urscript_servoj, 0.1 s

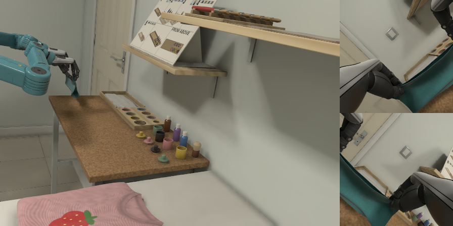R joints 83 32 -74 126 16 -97 77, 552 -88 172, 47 0 -88, 88 0 47, 0, tips 13 38 125, 20 49 125, 4 49 126. L joints 88 35 -78 128 19 -94 82, 552 101 172, 46 -1 -89, -89 0 -46, 0, tips 14 -39 125, 19 -50 126, 3 -47 126. Torso joints 239. Base. Camera 199 -1621 563, 49 81 -32, 87 -47 15
servoj([1.4431, 0.5520, -1.2833, 2.2063, 0.2708, -1.6969, 1.3512]) # right
rq_move(255) # right
set_thumb([0.013, 0.038, 0.125]) # right
set_index([0.020, 0.049, 0.125]) # right
set_middle([0.004, 0.049, 0.126]) # right
servoj([1.5325, 0.6183, -1.3692, 2.2258, 0.3316, -1.6438, 1.4263]) # left
rq_move(255) # left
set_thumb([0.014, -0.039, 0.125]) # left
set_index([0.019, -0.050, 0.126]) # left
set_middle([0.003, -0.047, 0.126]) # left
set_torso([0.239])
set_base([0.000, 0.000, 0.0000])

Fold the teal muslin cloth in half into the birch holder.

servoj([1.4417, 0.5532, -1.2833, 2.1993, 0.2717, -1.6890, 1.3497]) # right
set_thumb([0.017, 0.058, 0.118]) # right
set_index([0.019, 0.036, 0.120]) # right
set_middle([0.005, 0.042, 0.123]) # right
servoj([1.5317, 0.6165, -1.3701, 2.2173, 0.3319, -1.6379, 1.4243]) # left
set_thumb([0.017, -0.058, 0.118]) # left
set_index([0.019, -0.037, 0.121]) # left
set_middle([0.004, -0.042, 0.122]) # left
set_base([0.004, -0.001, 0.0000])
